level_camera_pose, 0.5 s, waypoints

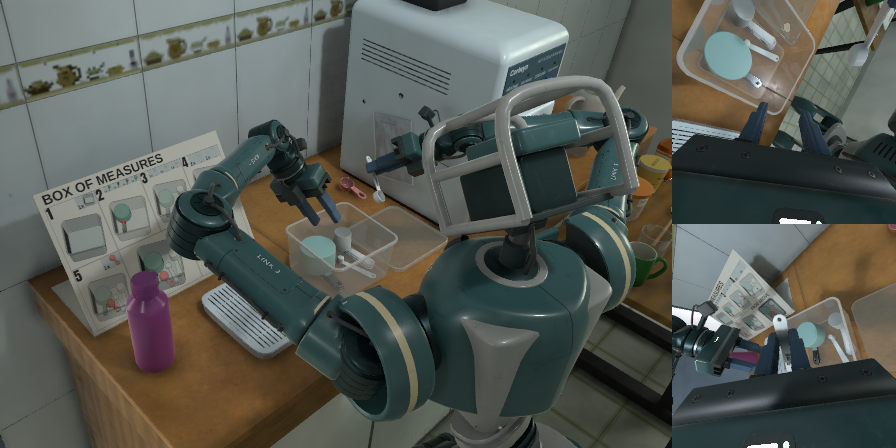R 127 683 1135, -79 57 22, 58 58 57, 15. L 25 746 1035, 55 84 1, 76 -50 -42, 44. Base. Camera 956, 4 59 80, 100 -6 0
R532671534421557522558558557015 L506687509555584501576450458044 B500500500

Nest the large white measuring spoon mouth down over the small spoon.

R524667528404525514526556579008 L504683509584554510554421471044
